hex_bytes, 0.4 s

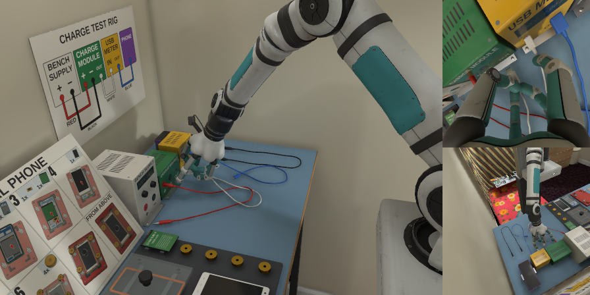R -103 605 917, -42 90 14, 86 44 -27, 1, tips 0 -1 129, 52 -11 152, 9 8 132, -9 8 132, -68 -22 153. Base. Camera 647, -2 50 87, 100 4 0

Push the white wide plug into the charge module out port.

8007FE804800800800FFF80080080075583B7E580080080080080080088282680D800800800
